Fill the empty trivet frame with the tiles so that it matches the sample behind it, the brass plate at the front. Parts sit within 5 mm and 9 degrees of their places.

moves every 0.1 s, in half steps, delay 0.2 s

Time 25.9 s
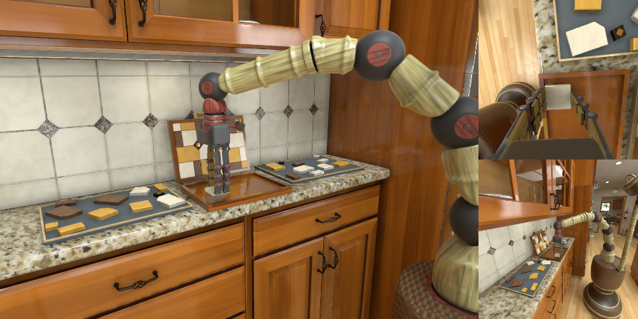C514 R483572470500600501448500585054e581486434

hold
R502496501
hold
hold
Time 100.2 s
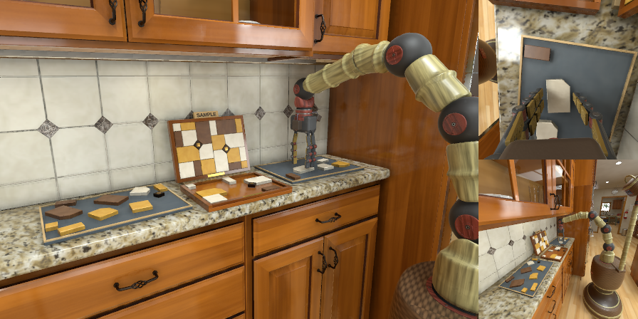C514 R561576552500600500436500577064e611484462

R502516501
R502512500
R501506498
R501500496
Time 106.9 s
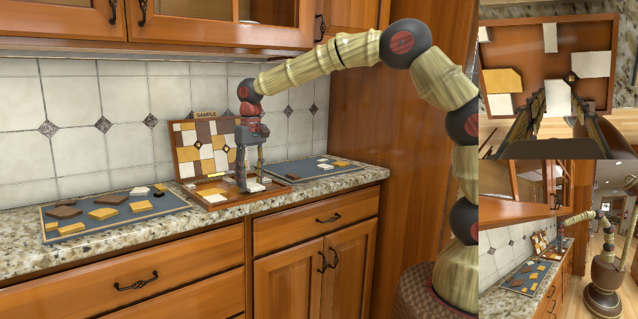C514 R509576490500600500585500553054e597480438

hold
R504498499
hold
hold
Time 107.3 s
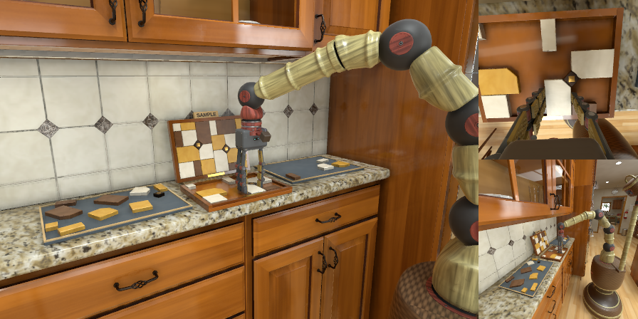C514 R510579490500600500585500553054e597480438

hold
R504498499500500500510
R504498499500500500507
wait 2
R502498501
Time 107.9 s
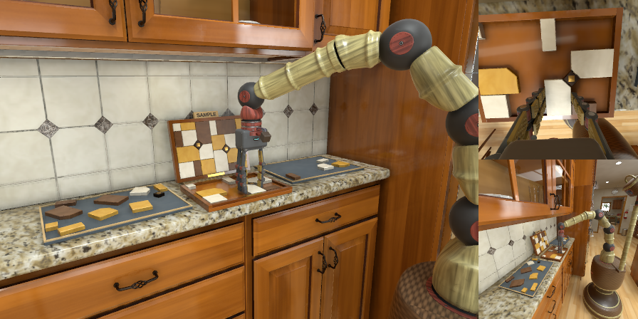C514 R510579490500600500585500553054e597480438

R502496501
R502494501
R502484500
R504472501
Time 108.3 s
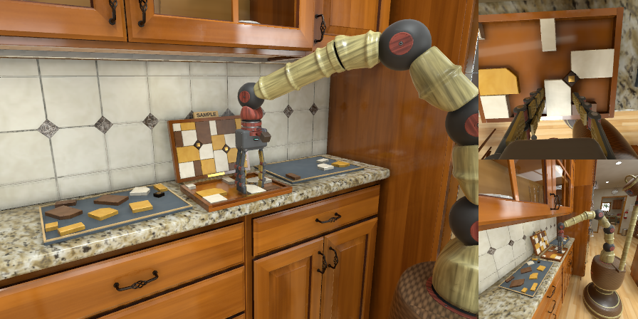C514 R510579490500600500585500553061e596480438

R510472506500502500500
R516480515500506500497
R528486531500512500500
R537488545500518500495
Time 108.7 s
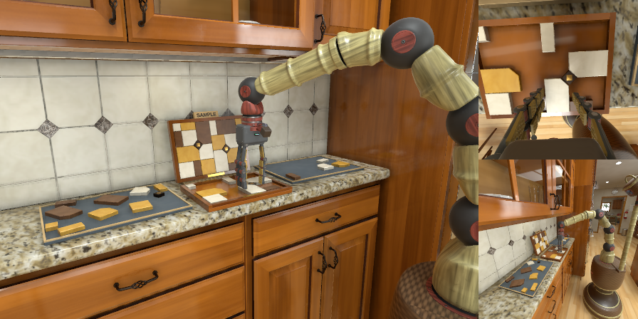C514 R511575491500600500586500552061e597479437

R553490562500524500500
R564492573500530500500
R572492582500534500494
R575494585502534500496
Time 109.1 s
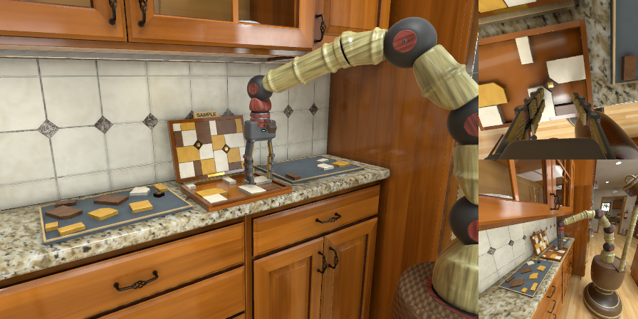C514 R519574501500600500592500539058e600479440

R573496586502534500500
R573496586502534500500
R573496586500536500500
R573496586502536500495
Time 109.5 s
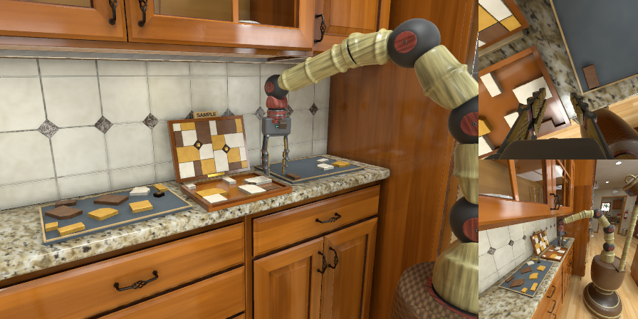C514 R533573518500600500599500516052e605479445

R573498584501534498500
R573498584501534498496
R573498584500534500500
R575498583500536500500
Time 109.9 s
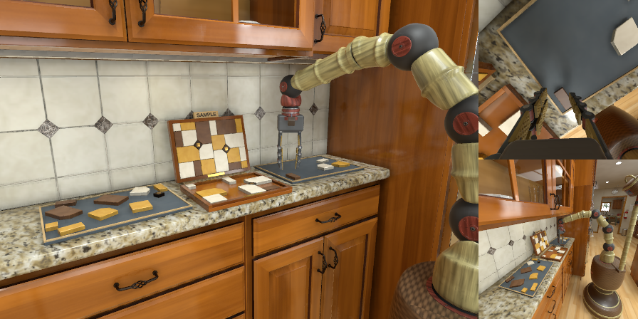C514 R548573536500600500600500491046e608480452

R573496584502536500500
R573496584501534498496
R572498582501534498500
R572498582502534500497
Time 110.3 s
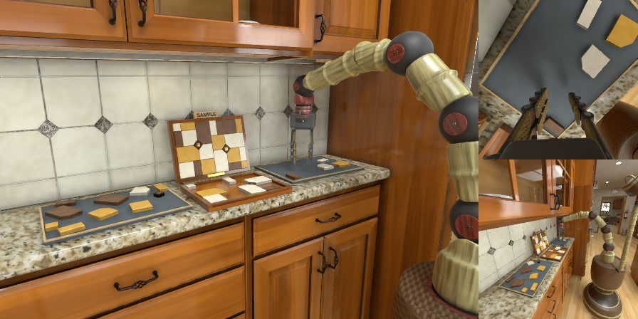C514 R562573553499600499594500467044e611483461

R570498582502534500500
R570498582502534500500
R565500575502532500497
R559502566502528500500
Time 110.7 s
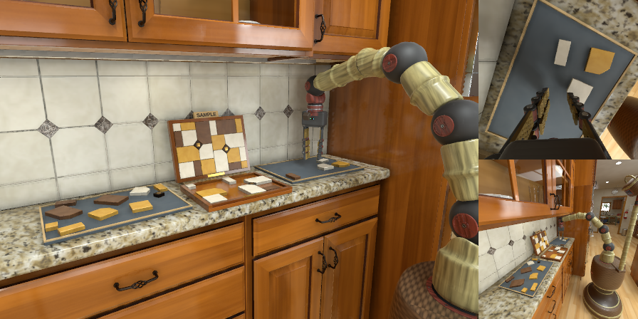C514 R577573570500600499584500445039e614488472

R547502553501524498500
R538506540501518498500
R524508525502512500500
R516504515502508500500
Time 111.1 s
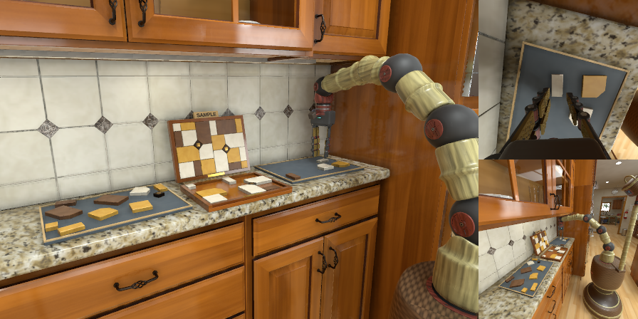C514 R588575584500600499571499430036e617494482

hold
R502498500
hold
hold
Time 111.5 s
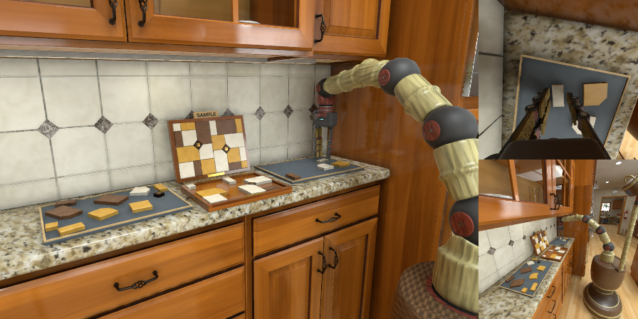C514 R591576587500600500568500427036e618497486

R499496496
hold
hold
R499496494
R498494492
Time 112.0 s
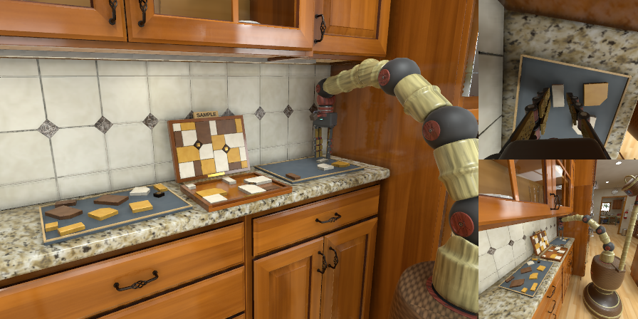C514 R591576587500600500568500427036e618497486

R498494492
hold
hold
hold
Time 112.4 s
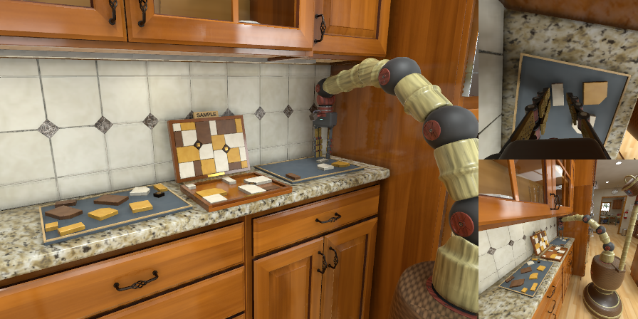C514 R591576586500600500568500427036e618496485

R500502498
R500506500
R502512500
R502512500
R501510496
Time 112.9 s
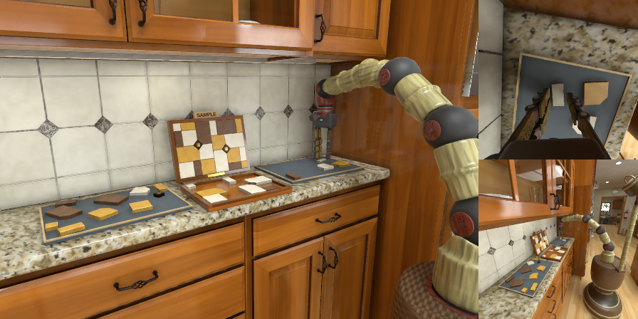C514 R591577587500600500568500427036e618497485

R499504496
R499500496
hold
R501498498500500502488
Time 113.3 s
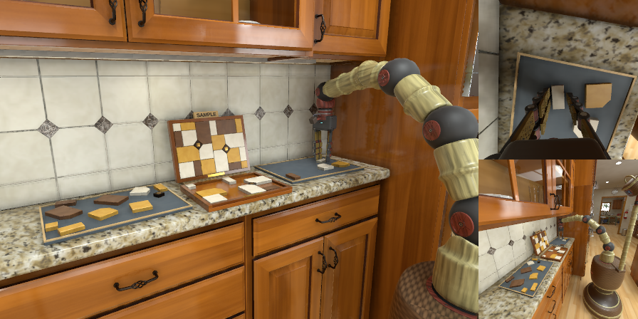C514 R591580587500600500568500427036e618497486

R501496498
hold
hold
hold
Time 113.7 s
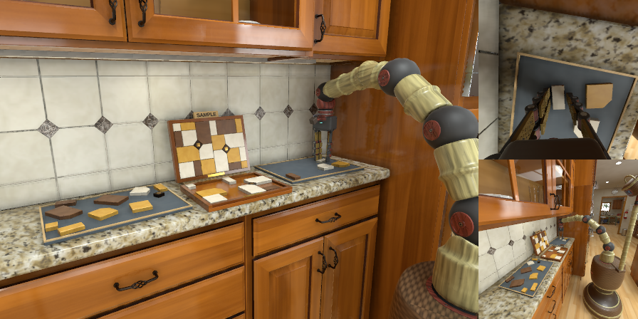C514 R591580587499600500568500427036e618497486

hold
R500496498500500500495
hold
R501490496
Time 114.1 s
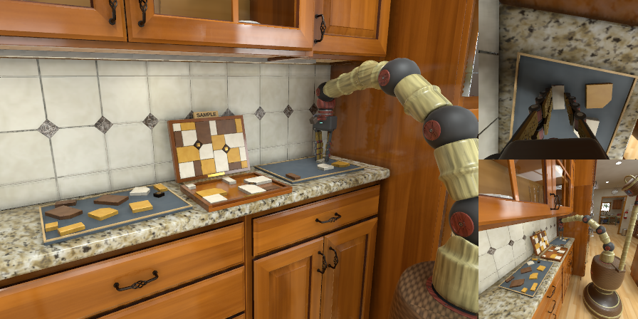C514 R591580587499600500568500427027e618497486

R501480496
R498468492502498500500
R493462489502494500500
R484466477500490500500
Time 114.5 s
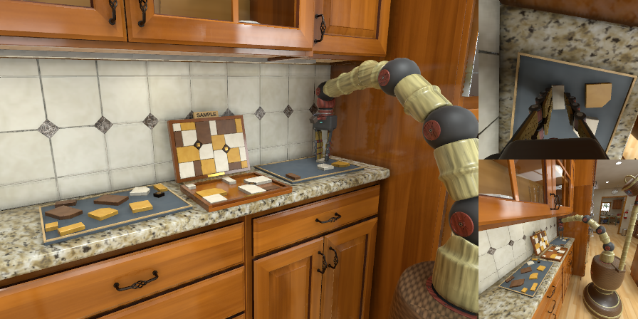C514 R591579587500600500568500427026e618497485

R475476463500484500500
R464486449500476498500
R454490435500470500500
R445492424500466500500
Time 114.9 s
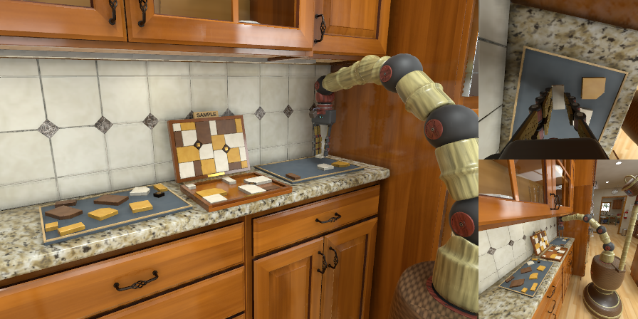C514 R588573583500600500573500431026e618494482

R442494419498462500500
R440492419498462500500
R440496419498462500500
R440496419500462500500
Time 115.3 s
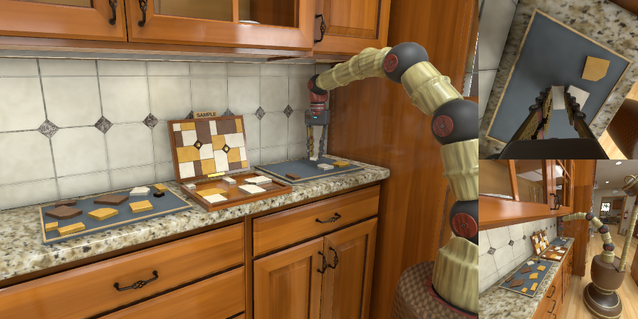C514 R577572569500600501587500450026e615487471

R440494419500462500500
R442494419498462500500
R442496419498462500500
R442498419499462502500
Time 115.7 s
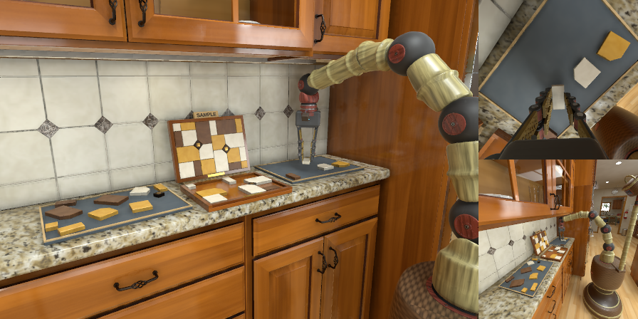C514 R565572553501600501597500475026e613482461

R440496419500462502500
R440496419498462500500
R440496419498462500500
R442500419498462500500
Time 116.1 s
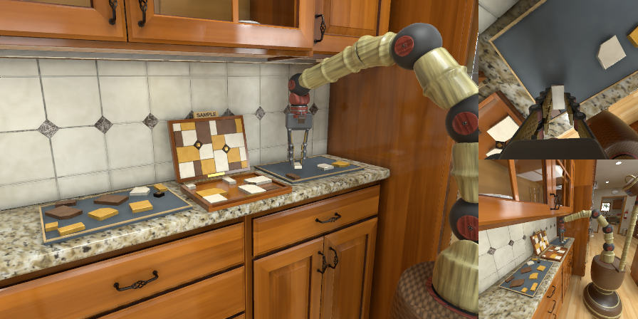C514 R553572537500600500600500502026e611479452

R443498421500462502500
R445498422500464502500
R449498430498466500500
R457500440498470500500
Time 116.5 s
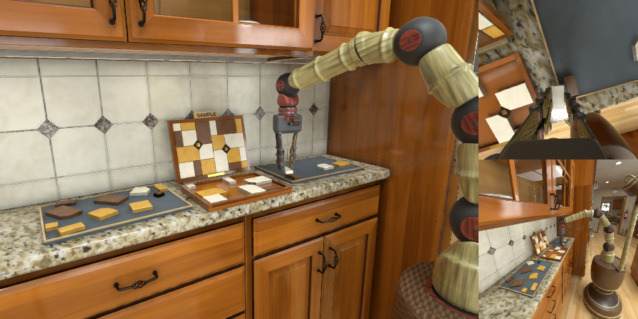C514 R541572521500600500596500529026e609477445

R466504452498476500500
R478504466498484500500
R487502478498490500500
R494500491
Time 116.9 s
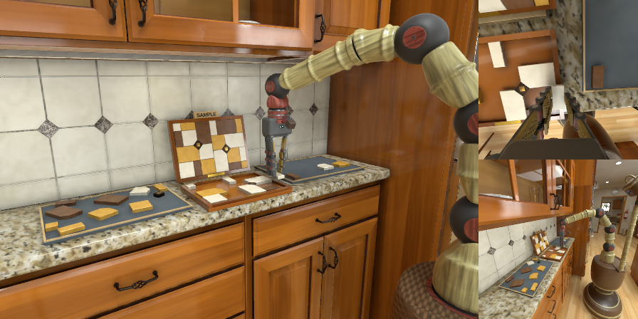C514 R531573508500600500587500549026e607477440

R499498496500498502500
hold
hold
hold
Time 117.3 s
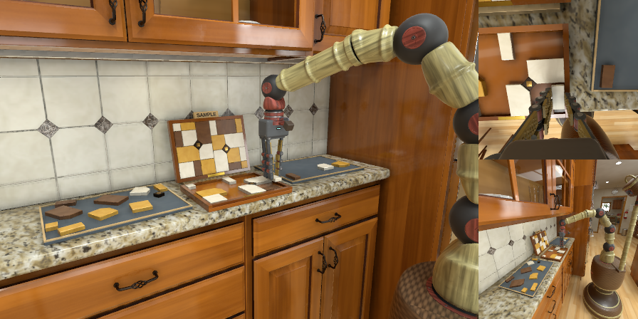C514 R529574506500600500585500553026e606477440

R502498501
hold
R504498501
R505498505
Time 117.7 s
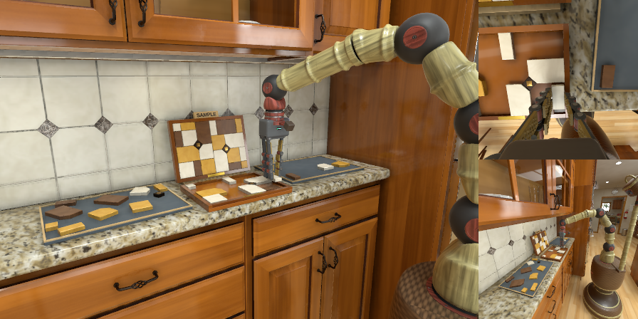C514 R529574505500600500585500553026e606477439

R505498505
R505498503
hold
hold
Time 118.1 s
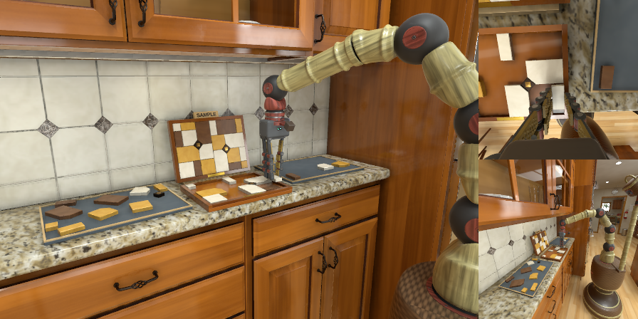C514 R529574506500600500585500553026e606477440

R501500498
R500502498
R500504498
R501506498
R504512499
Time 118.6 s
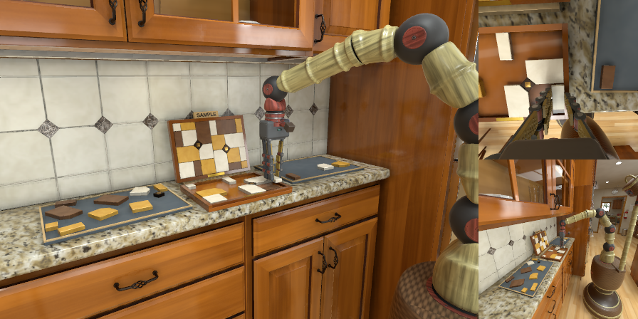C514 R529575506500600500585500553026e606477440

R504514501
R502510501
R502504501
hold
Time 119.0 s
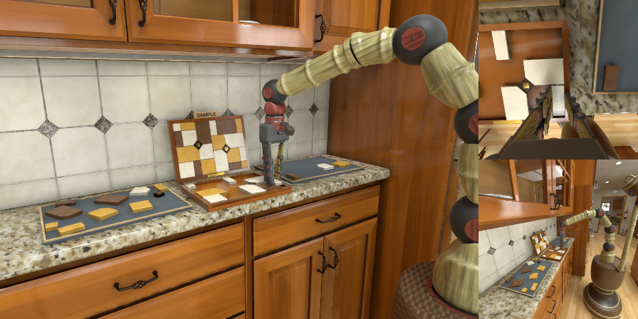C514 R529578506500600500585500553026e606478440

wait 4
R502496500
hold
hold
R502496500500500500510
R502496500500500500507
hold
hold
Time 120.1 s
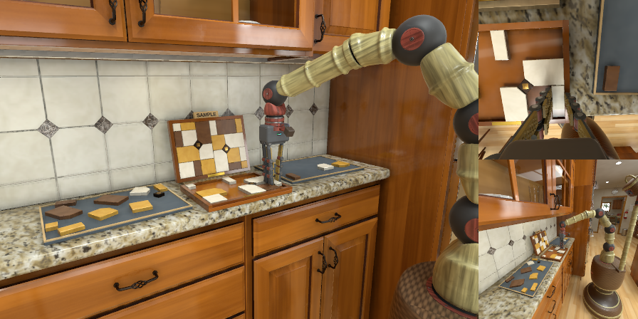C514 R529578506500600500585500553026e606478440

hold
hold
R504492499
R504484499
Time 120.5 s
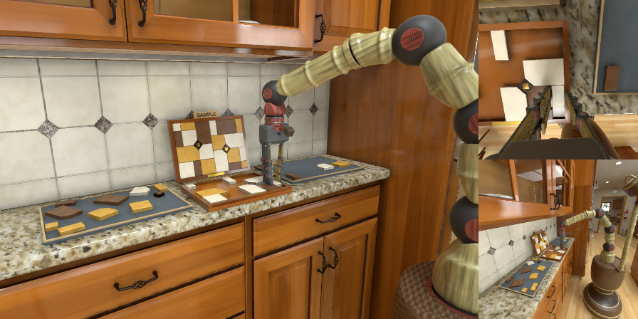C514 R529578506500600500585500553033e605478440

R507478503
R512478507
R523482517500498500503
R538484530
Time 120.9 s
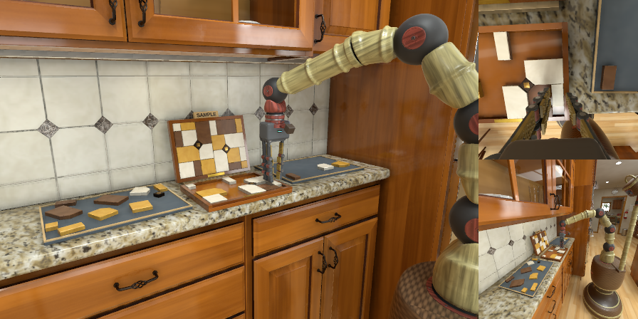C514 R529575506500600500585500553033e606477440

R554486545500496500507
R568486556500494500500
R578488564500494500509
R584492569500494500500
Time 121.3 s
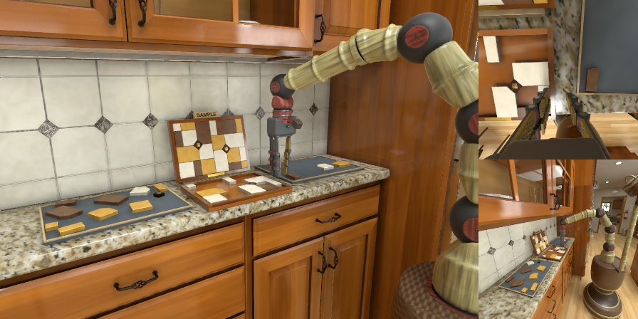C514 R537573513500600500584500555037e609477441

R584496571502494500503
R584496571501494498500
R584496569501494498504
R584496569501494498500
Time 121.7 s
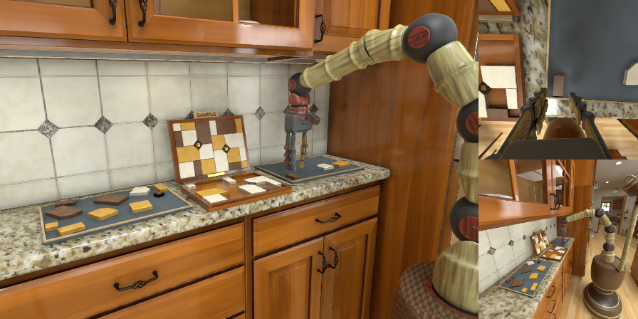C514 R554572527499600500581501558047e614476444

R584496569502494500504
R584498569502494500500
R582498569502494500503
R582498569501494498500
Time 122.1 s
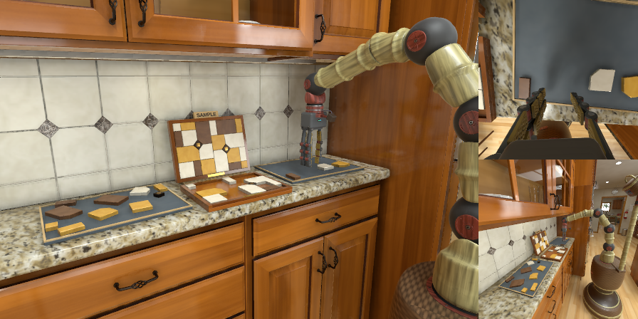C514 R571572541499600499579501562054e618477450

R581498567501494498504
R583500567501494498500
R578502564502496500504
R573504559502496500500
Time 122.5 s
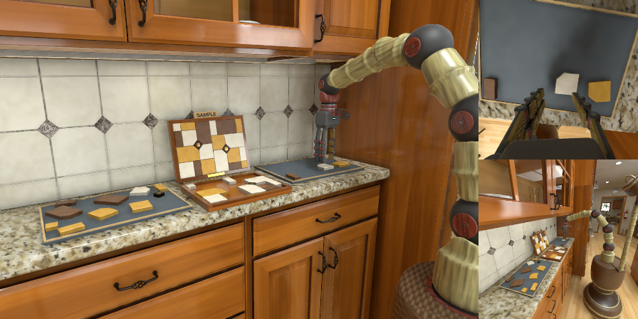C514 R587572556499600499576501565061e621480458

R561506550502496500500
R548510538501496498500
R535512527
R522508515502498500500
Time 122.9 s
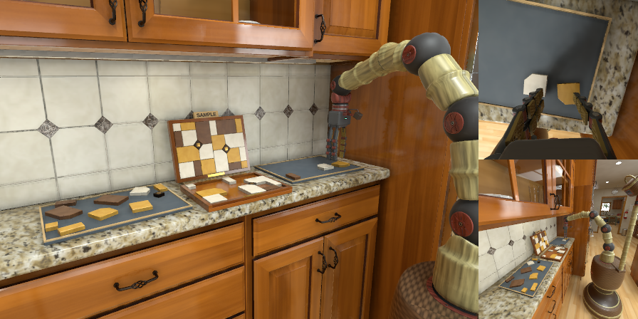C514 R601574568499600499574501567064e625483467

R512504506
R504500499
hold
hold
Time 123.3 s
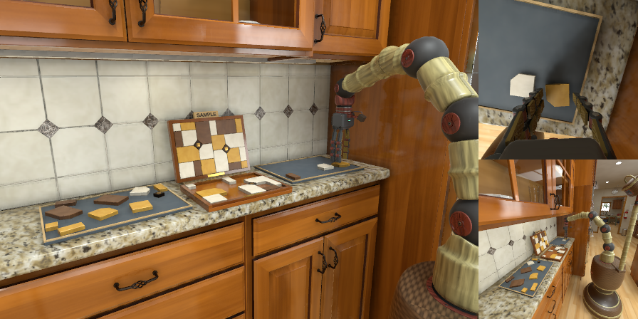C514 R606576571499600500573501568064e626485470

R500496498
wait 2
R499496496
R499494494
hold
R499496496
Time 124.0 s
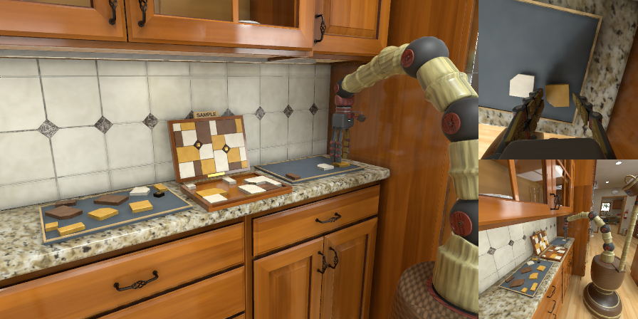C514 R605576571500600500573500568064e626485470

hold
hold
R500502498
R498506499
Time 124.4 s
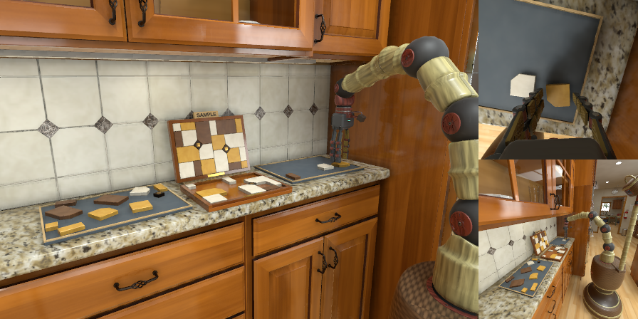C514 R605576571500600500573500568064e626485470

R498512499
R498512499
R500510498
R501504498
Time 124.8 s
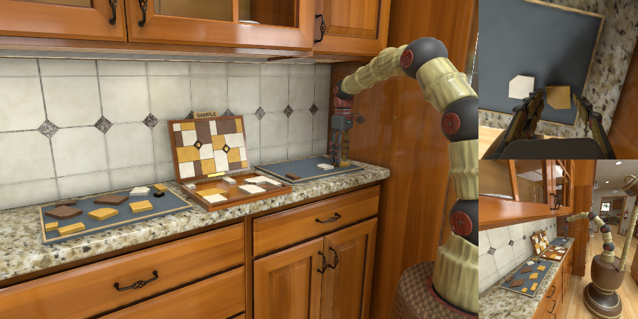C514 R605578571500600500573500568064e626485470

R501500498
hold
R499496496500498500487
hold
hold
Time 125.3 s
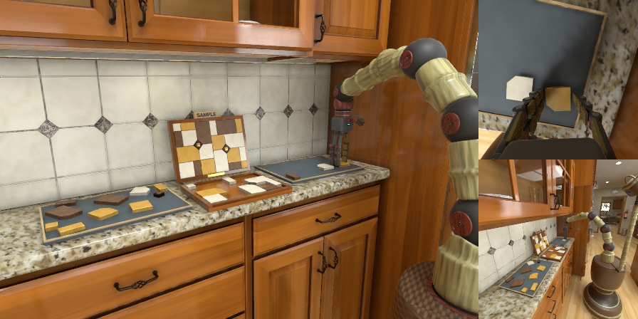C514 R605580571500600500573500568064e626486471

hold
hold
hold
hold
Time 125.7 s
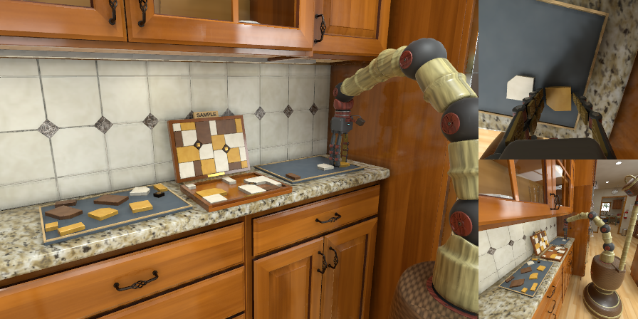C514 R605580571500600500572501569063e626486471

hold
R501494498
R501484498500500500495
R499474496
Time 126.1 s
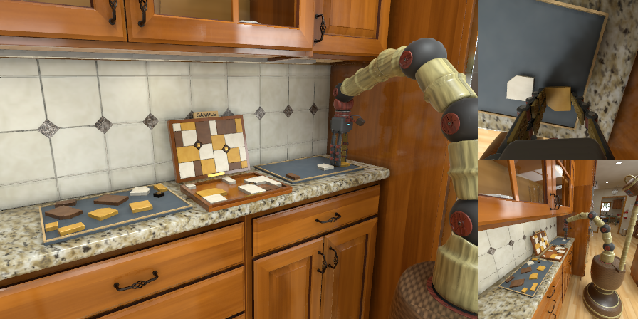C514 R605580571500600500572501569054e626486471

R492466492502498500500
R482464486502494500500
R468472477500488500500
R455484465498482500500
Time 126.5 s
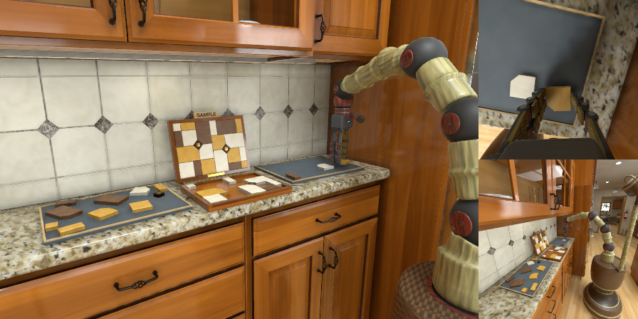C514 R604576571500600500572500569054e626485470

R438494453500476500500
R423494442500470500500
R415492434500468500500
R412494432500466500500
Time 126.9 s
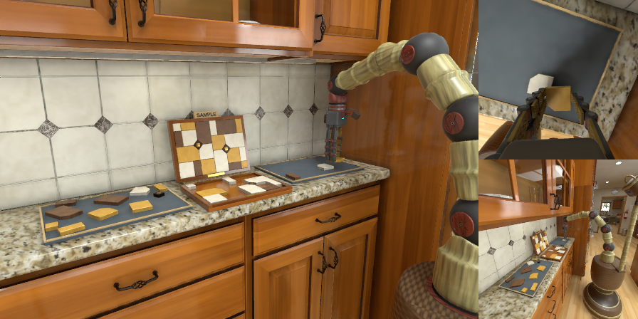C514 R595573565500600500563500577054e623483465

R414496430498466500500
R414496430499466502500
R414496430499466502500
R414496430500464502500
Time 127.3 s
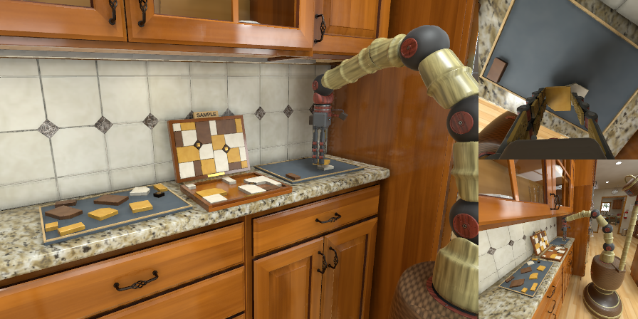C514 R578573552501600500544499590054e618480457

R414496430500464500500
R412496430498466500500
R412496430498466500500
R410496432499466502500
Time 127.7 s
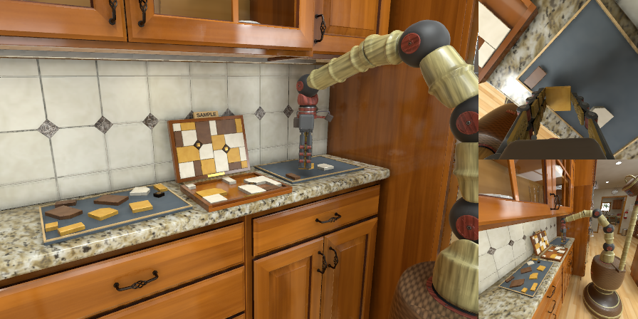C514 R560573538500600501520499598054e614478451

R411496436500464502500
R410496439500464502500
R406498442499466502500
R405496444499466502500
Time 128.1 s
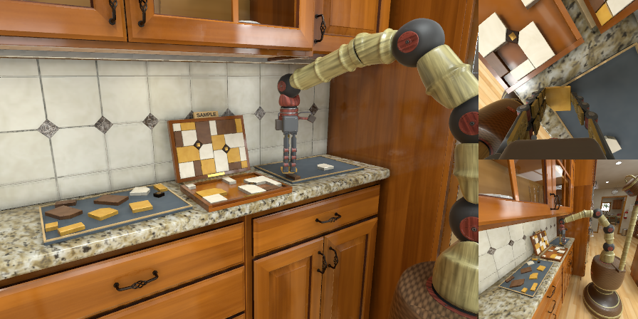C514 R542572525501600500496500600054e608478447

R406496448498466500500
R404496450500466500500
R410498457500468502500
R418500466499472502500
